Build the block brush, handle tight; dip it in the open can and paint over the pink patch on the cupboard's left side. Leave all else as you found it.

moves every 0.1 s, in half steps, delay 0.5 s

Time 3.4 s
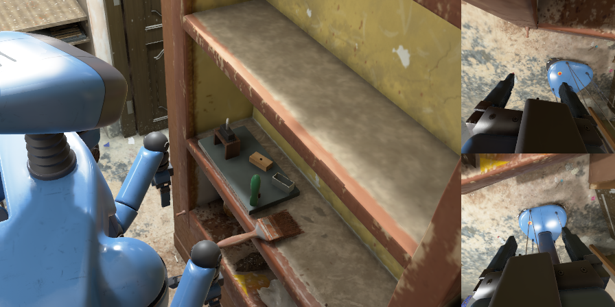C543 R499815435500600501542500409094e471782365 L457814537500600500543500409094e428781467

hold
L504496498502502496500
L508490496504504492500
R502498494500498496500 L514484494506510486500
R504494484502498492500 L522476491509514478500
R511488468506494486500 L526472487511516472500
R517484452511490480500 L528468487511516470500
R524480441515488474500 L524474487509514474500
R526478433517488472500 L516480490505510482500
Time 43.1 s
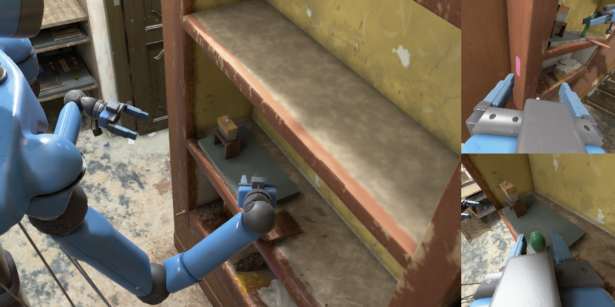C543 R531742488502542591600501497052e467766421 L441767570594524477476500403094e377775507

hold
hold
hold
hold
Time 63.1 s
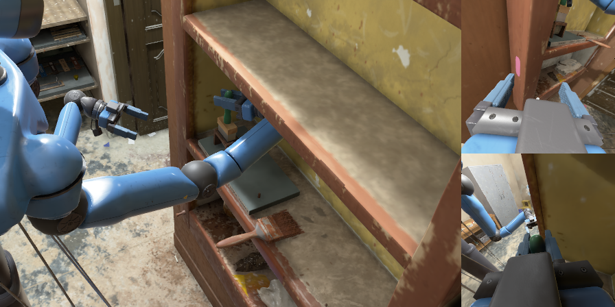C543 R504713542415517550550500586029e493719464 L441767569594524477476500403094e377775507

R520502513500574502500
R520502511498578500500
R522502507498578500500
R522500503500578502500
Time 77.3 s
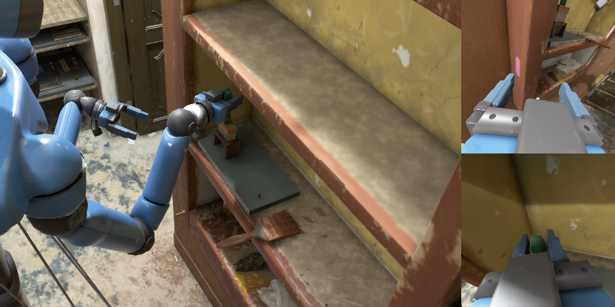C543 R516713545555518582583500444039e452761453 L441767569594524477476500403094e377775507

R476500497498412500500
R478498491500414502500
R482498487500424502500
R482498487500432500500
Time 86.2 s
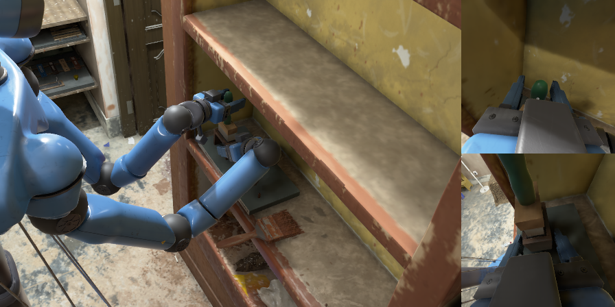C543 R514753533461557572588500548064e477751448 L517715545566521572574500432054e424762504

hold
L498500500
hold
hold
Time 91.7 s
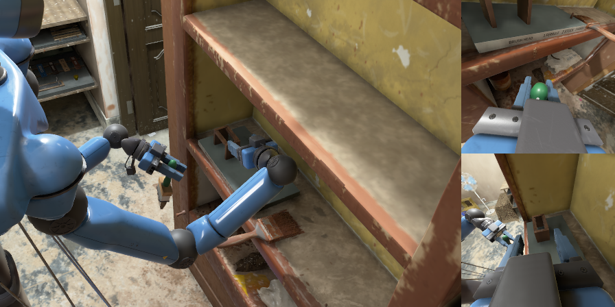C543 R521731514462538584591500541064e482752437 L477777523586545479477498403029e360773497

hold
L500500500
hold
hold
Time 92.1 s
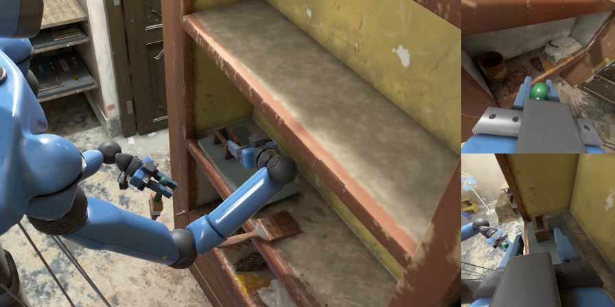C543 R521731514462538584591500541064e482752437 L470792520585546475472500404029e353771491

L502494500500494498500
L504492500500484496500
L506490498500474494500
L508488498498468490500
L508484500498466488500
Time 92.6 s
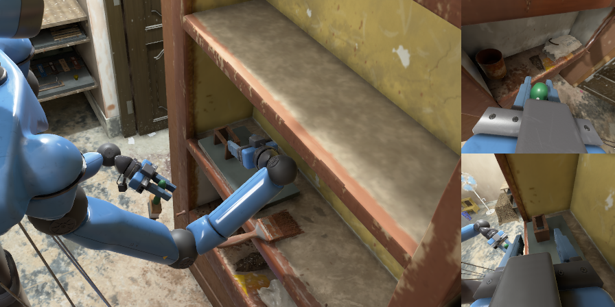C543 R521731514462538584591500541064e482752437 L469794520585547475472499404029e353771491

L508486502500466488500
L506488500500472488500
L504490500500480488500
L502492502500482492500
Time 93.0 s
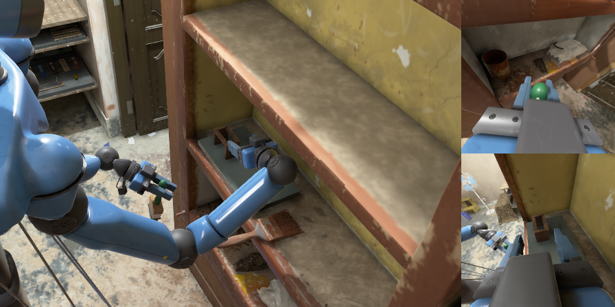C543 R521731515462538584591500541064e482752437 L470793520588544485483500401029e348769491

L502492502502482492500
L502492502502484488500
L502492502502486488500
L502494502502488488500
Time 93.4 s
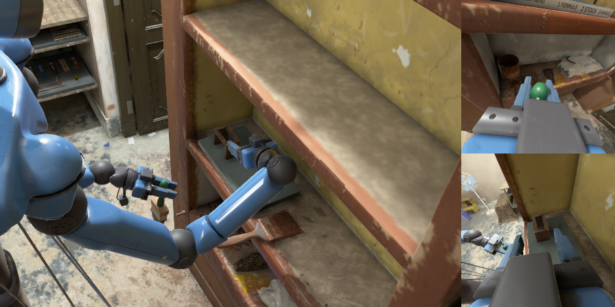C543 R521731514462538584591500541064e482752437 L472790520593536506507500400029e340767497

L502494502502488488500
L500494502504486486500
L500492504505486482500
L500492504505486480500
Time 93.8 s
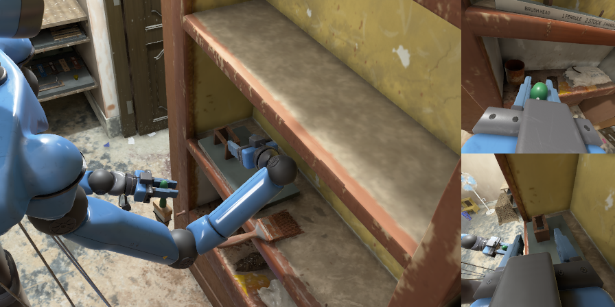C543 R521731514462538584591500541064e482752437 L473789520594528518519500402029e338767503

L500492504509486478500
L500490504511484472500
L498490504511482470500
L498490502513482470500
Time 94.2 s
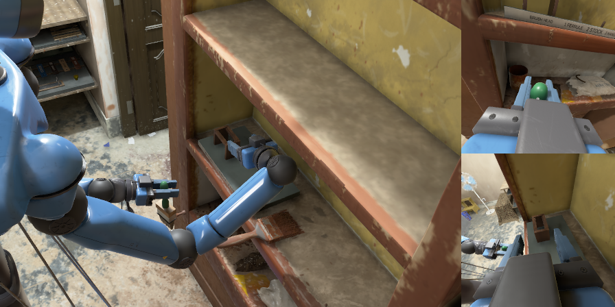C543 R521731514462538584591500541064e482752437 L473788521594519528528501404029e339767508

L498488502513484470500
L496490502515484468500
L496492500515484470500
L496490498515484472500
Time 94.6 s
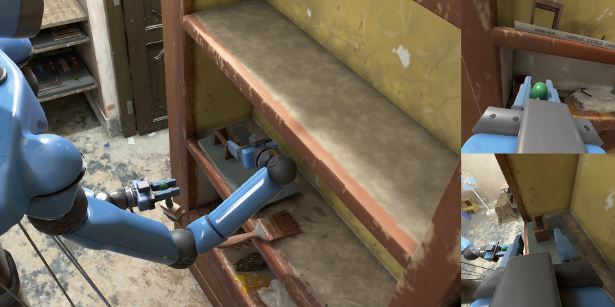C543 R521731514462538584591500541064e482752437 L473787522592500539539500408029e343769512

L494490496517482474500
L492492492519480475500
L492492488517478476500
L494492488517476478500
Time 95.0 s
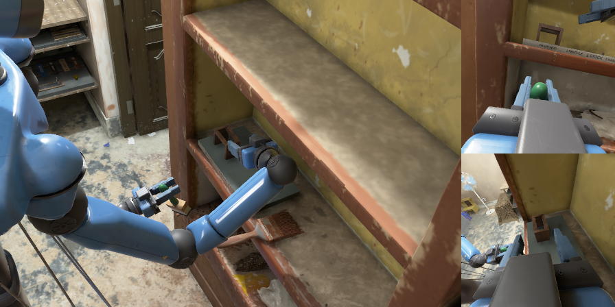C543 R521731514462538584591500541064e482752437 L473785522583475549550499414029e351772513

L512494502512482484500
L535496521506490492500
L555498538
L567500548
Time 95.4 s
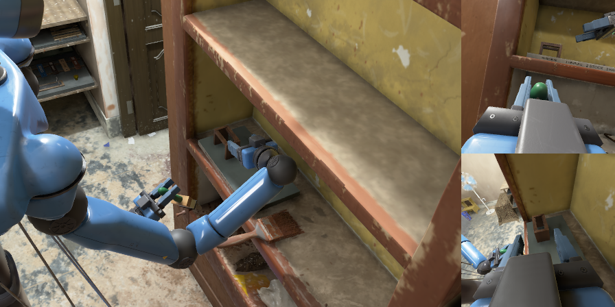C543 R521731514462538584591500541064e482752437 L472783521569452555561498421029e363774511

L571500552
L573500552
L573500550
L573498550
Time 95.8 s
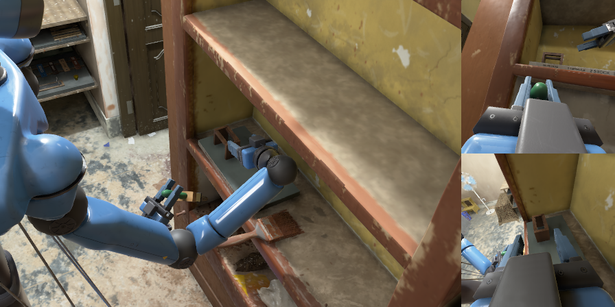C543 R521731514462538584591500541064e482752437 L475782522555440558571497429029e377775506

L571498550496500504500
L565500550492500508500
L553504544484500516500
L541506539477500523500
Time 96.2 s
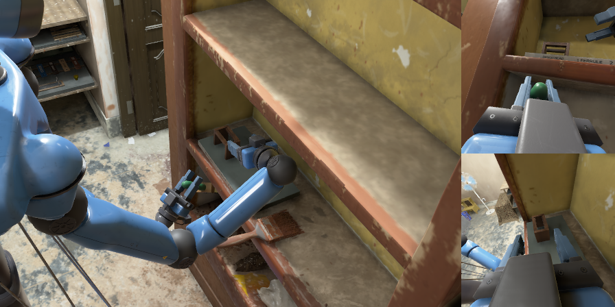C543 R521731514462538584591500541064e482752437 L490782532555440558571497429029e391774505

L535508535475500527500
L533510533475500527500
L535512533475500525500
L537516535475500525500
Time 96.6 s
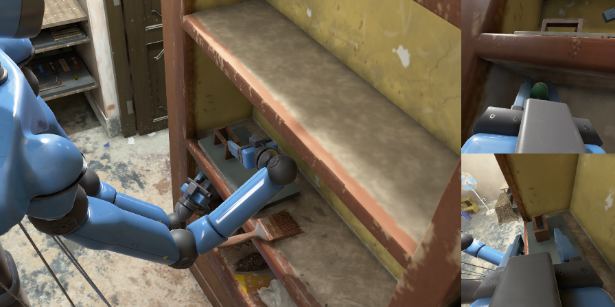C543 R521731514462538584591500541064e482752437 L506782543557443560571497430029e406770507

L539520535475500525500
L537522535475500525500
L533526531475502523500
L529532529477502523500
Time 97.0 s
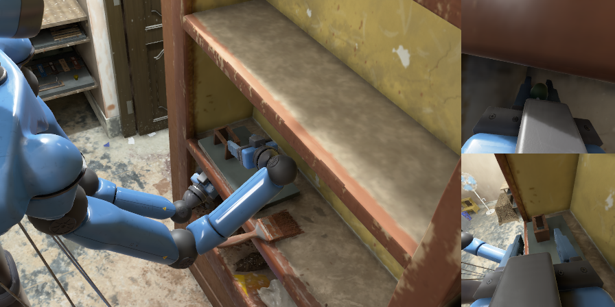C543 R521731514462538584591500541064e482752437 L515784552565467568572498431029e404771508

L525538525481500519500
L519544519486500516500
L516546514490500512500
L512544510492500510500
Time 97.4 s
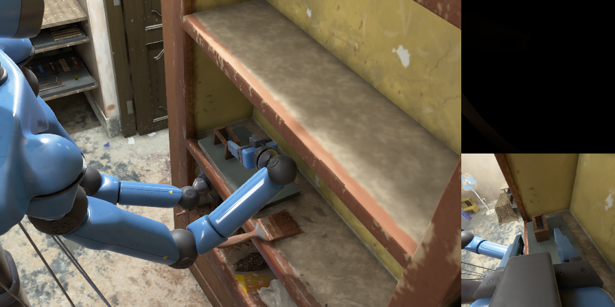C543 R521731514462538584591500541064e482752437 L523789560569493572572499431029e406770509

L506538506494500506500
L502528504496500504500
L500514502
hold
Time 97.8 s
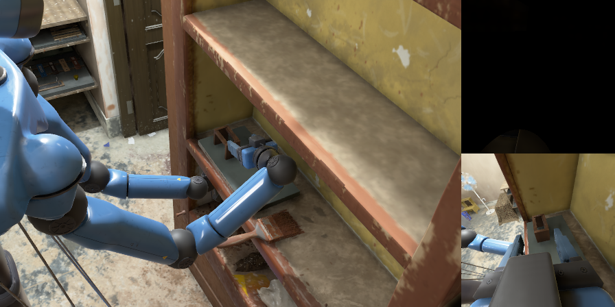C543 R521731514462538584591500541064e482752437 L529798565569514571572500430029e413768512

L498500498
hold
hold
L498488498500500498500
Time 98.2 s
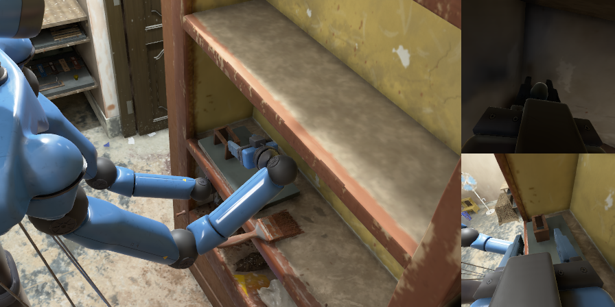C543 R521731514462538584591500541064e482752437 L531806567568521570572500430029e417765513

L496474498502500498500
L494462494504500496500
L490454490506500492500
L484450486510500488500
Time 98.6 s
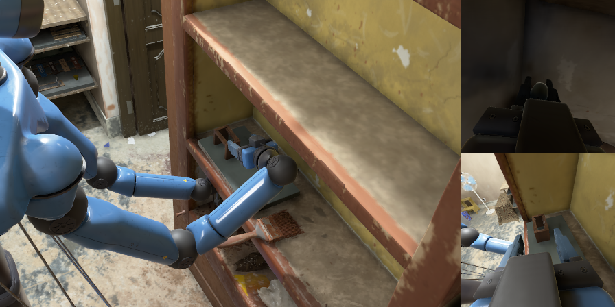C543 R521731514462538584591500541064e482752437 L531807567568521570572501430029e418765513

L481450481514500484500
L475456475519500481500
L471462471521500479500
L467468467523500477500
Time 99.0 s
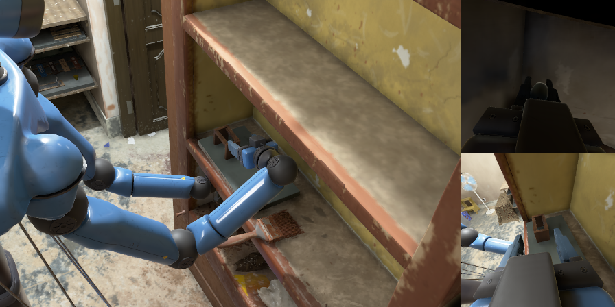C543 R521731515462538584591500541064e482752437 L531802566568519571572500430029e415767513

L463472463525500475500
L461476463527500473500
L461480463527500473500
L463484463527500473500
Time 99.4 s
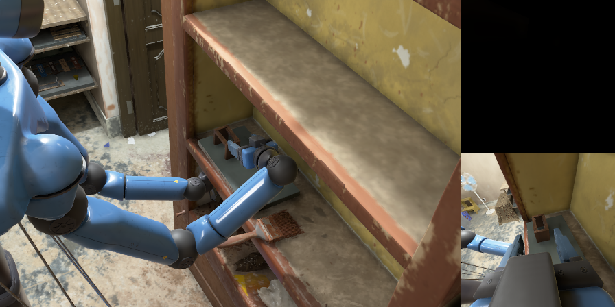C543 R521731514462538584591500541064e482752437 L526792562570504572572499430029e409770510

L463486463527500473500
L461486463525500473500
L459488463523500475500
L447492456519500481500
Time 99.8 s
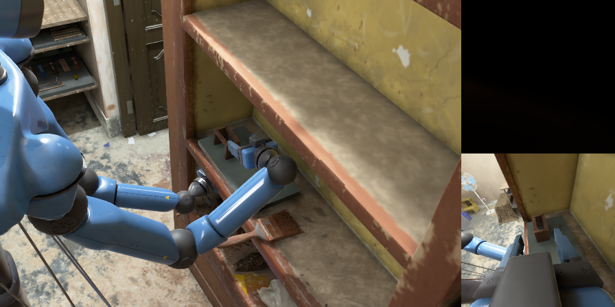C543 R521731514462538584591500541064e482752437 L518786555568478570572498430029e404771508

L435494452512500488500
L427496450
L427496450
L425498450
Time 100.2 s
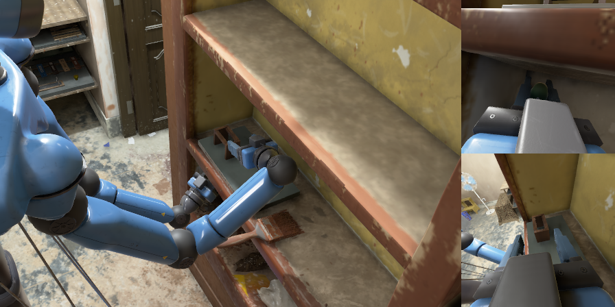C543 R521731514462538584591500541064e482752437 L510783547561452563571497430029e405771507

L427498452
L429500464496500502500
L432500482490500504500
L446502512480502509500
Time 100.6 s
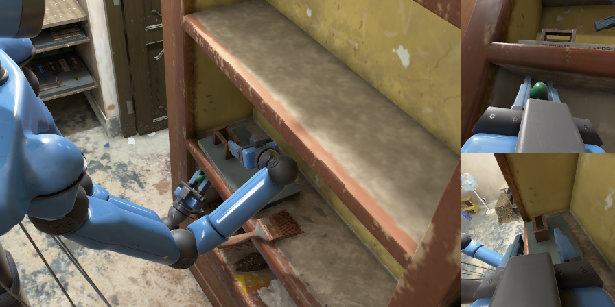C543 R522731514462538584591500541064e482752437 L497782537556441558570497429029e397773505

L461504543472502513500
L470504557468502515500
L474504559468500515500
L476506561468500513500
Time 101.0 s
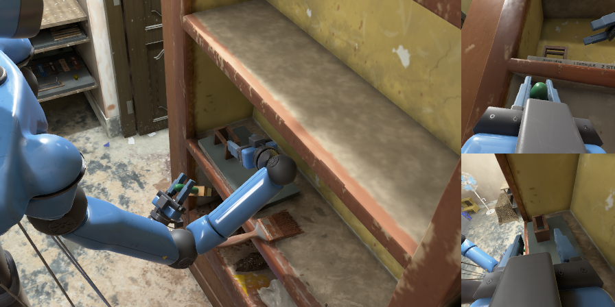C543 R521731514462538584591500541064e482752437 L480782527556442559571496429029e380775506

L478506561468500513500
L478506561466498515500
L478506561466498513500
L478506563466498513500
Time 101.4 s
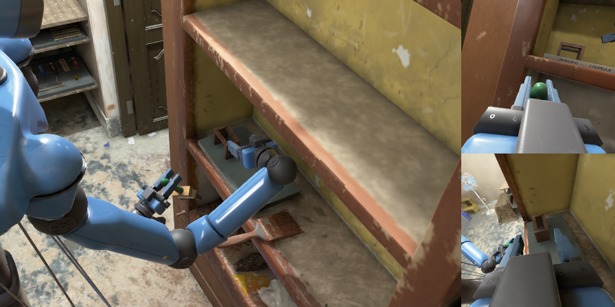C543 R521731514462538584591500541064e482752437 L471783534562461568570489430029e363774509

L478506565468496513500
L480504563468496513500
L480506561468496511500
L482506562470496511500
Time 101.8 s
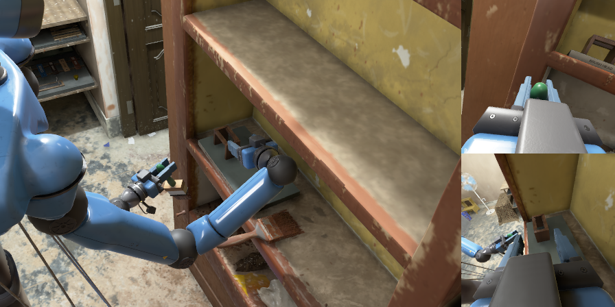C543 R521731514462538584591500541064e482752437 L466785548565487575572480434029e351772508

L486504562472496511500
L486504566470496509500
L488506572468496509500
L488506576468498511500
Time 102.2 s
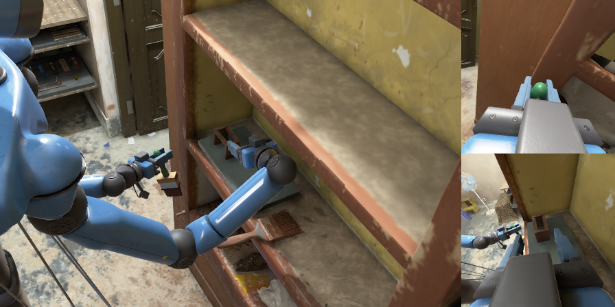C543 R521731514462538584591500541064e482752437 L462786562563514576576472442029e347770499

L490506584466498511500
L491506594466498511500
L493506598464498509500
L493506596464496507500
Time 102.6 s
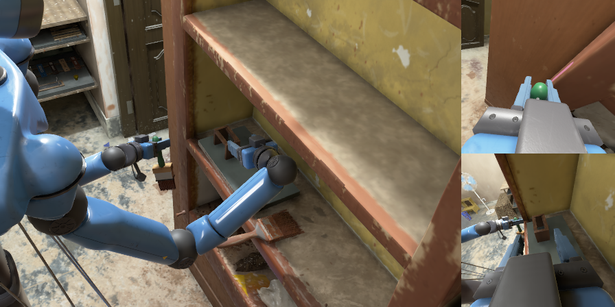C543 R521731514462538584591500541064e482752437 L458788577559535573580466451029e355772493

L498504586466492503500
L504504572468486501500
L508502556468480499500
L511500540470476497500
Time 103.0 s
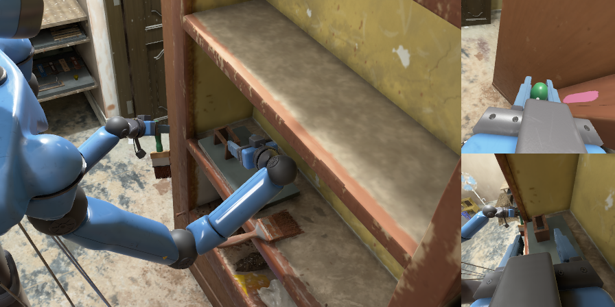C543 R521731514462538584591500541064e482752437 L456789596554557562584462462029e373775502

L513500530474474497500
L515500524476474497500
L517500523476472497500
L517500519476474497500
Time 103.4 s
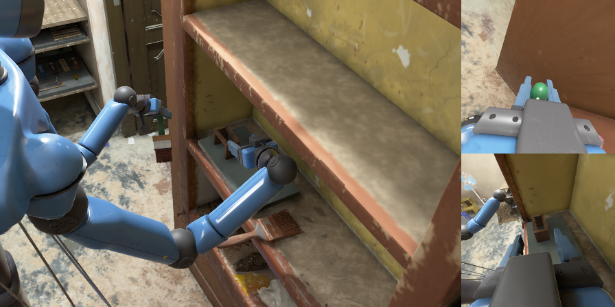C543 R521731515462538584591500541064e482752437 L456791615549573548587456478029e387773523

L514500510482480497500
L508498506488486500500
L504498500
hold
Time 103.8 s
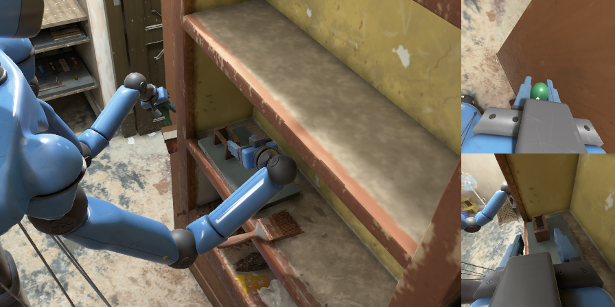C543 R521731514462538584591500541064e482752437 L459791623542581540588453504029e395769535

L498498498
hold
hold
L500498500498500498500
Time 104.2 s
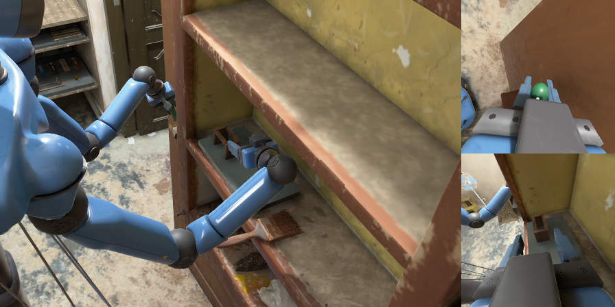C543 R521731515462538584591500541064e482752437 L462792626536586535585454524029e399765541

hold
hold
hold
L502498490
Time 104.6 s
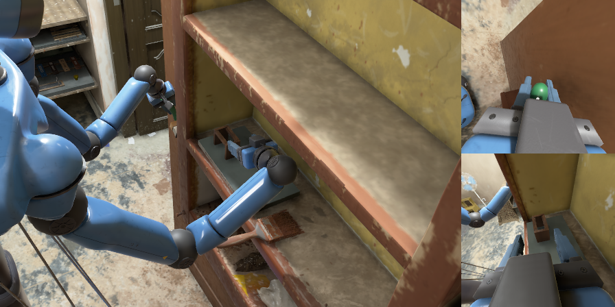C543 R521731514462538584591500541064e482752437 L463792626536586535585454525029e400765542

L507498480
L511500474
L513498474
L511496478498498500500
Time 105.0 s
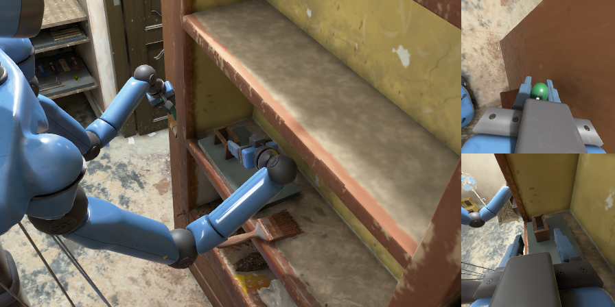C543 R521731515462538584591500541064e482752437 L463792626537586535585454525029e400765542

L506494484
L502482492
L500468496
L500456498
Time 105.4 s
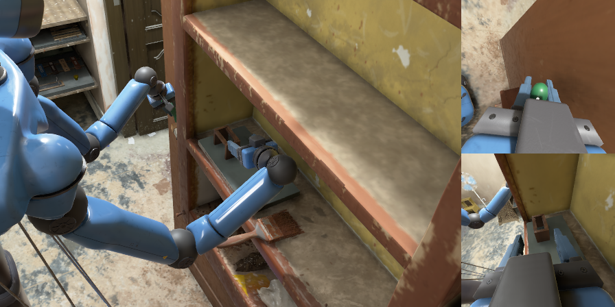C543 R521731515462538584591500541064e482752437 L464792623537586535585454525029e400766540

L500450498
L500446498
L500446498
L500448498
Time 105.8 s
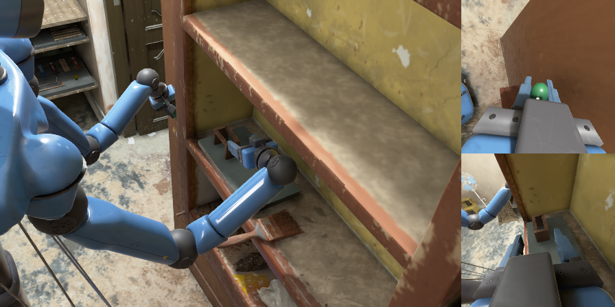C543 R521731515462538584591500541064e482752437 L466790620536587535585454526029e400766538

L500448498
L500450498
L500450498
L500458496
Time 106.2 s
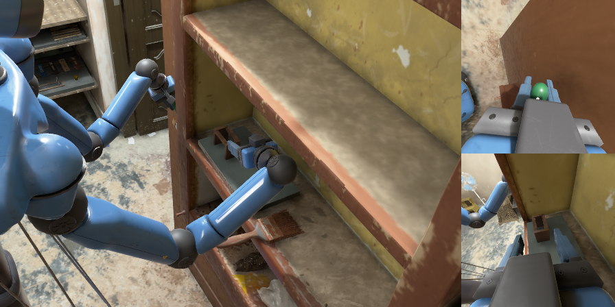C543 R521731515462538584591500541064e482752437 L466780620536586535585454526029e402765541

L500470498
L500494498
L500516498
L500534496
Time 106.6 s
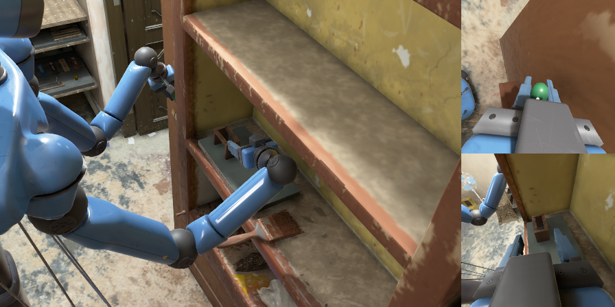C543 R521731515462538584591500541064e482752437 L466769620536586535585454526029e405762545

L502544496
L502550496
L502550496
L500552494
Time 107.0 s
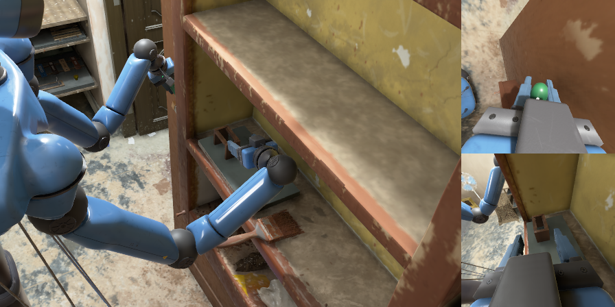C543 R521731515462538584591500541064e482752437 L466763620536587535585454526029e407760547

L500550496
L500550496
L502550496
L502546494
